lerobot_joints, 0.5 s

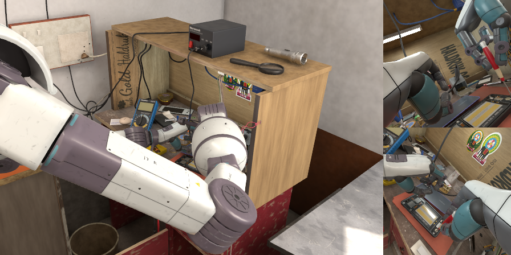R joints 65 33 -64 94 45 -54 24, 742 -18 859, 1 7 -100, 84 55 4, 0, tips 21 44 152, 24 70 155, 9 56 79. L joints 28 21 -26 90 -24 -8 55, 791 97 827, 69 -31 -65, -65 11 -75, 0, tips 24 -45 133, 27 -72 136, 9 -54 92. Torso joints 527. Base. Camera -74 -853 1592, 58 66 -47, 76 -65 3
{"right_j1.pos": 64.7, "right_j2.pos": 33.2, "right_j3.pos": -64.3, "right_j4.pos": 94.2, "right_j5.pos": 44.5, "right_j6.pos": -54.5, "right_j7.pos": 23.8, "right_grip.pos": 0, "right_thumb_x.pos": 21.5, "right_thumb_y.pos": 43.6, "right_thumb_z.pos": 152.4, "right_index_x.pos": 24.4, "right_index_y.pos": 69.7, "right_index_z.pos": 154.5, "right_middle_x.pos": 8.8, "right_middle_y.pos": 55.7, "right_middle_z.pos": 78.7, "left_j1.pos": 27.5, "left_j2.pos": 21.3, "left_j3.pos": -26.5, "left_j4.pos": 90.2, "left_j5.pos": -23.9, "left_j6.pos": -8.3, "left_j7.pos": 55.4, "left_grip.pos": 0, "left_thumb_x.pos": 23.9, "left_thumb_y.pos": -45.1, "left_thumb_z.pos": 132.9, "left_index_x.pos": 26.9, "left_index_y.pos": -71.8, "left_index_z.pos": 135.7, "left_middle_x.pos": 8.7, "left_middle_y.pos": -54.1, "left_middle_z.pos": 92.5, "t1.pos": 527.2, "forward.pos": 0.0, "left.pos": 0.0, "turn_left.pos": 0.0}

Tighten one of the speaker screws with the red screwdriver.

{"right_j1.pos": 64.5, "right_j2.pos": 33.1, "right_j3.pos": -64.3, "right_j4.pos": 93.9, "right_j5.pos": 44.3, "right_j6.pos": -54.2, "right_j7.pos": 23.7, "right_grip.pos": 0, "right_thumb_x.pos": 24.0, "right_thumb_y.pos": 57.4, "right_thumb_z.pos": 147.9, "right_index_x.pos": 26.4, "right_index_y.pos": 56.3, "right_index_z.pos": 149.8, "right_middle_x.pos": 8.8, "right_middle_y.pos": 55.7, "right_middle_z.pos": 78.7, "left_j1.pos": 27.5, "left_j2.pos": 21.3, "left_j3.pos": -26.5, "left_j4.pos": 90.2, "left_j5.pos": -23.9, "left_j6.pos": -8.3, "left_j7.pos": 55.4, "left_grip.pos": 0, "left_thumb_x.pos": 23.6, "left_thumb_y.pos": -44.7, "left_thumb_z.pos": 133.1, "left_index_x.pos": 26.7, "left_index_y.pos": -72.1, "left_index_z.pos": 135.6, "left_middle_x.pos": 8.7, "left_middle_y.pos": -54.1, "left_middle_z.pos": 92.6, "t1.pos": 527.2, "forward.pos": 0.1, "left.pos": -0.1, "turn_left.pos": 0.0}
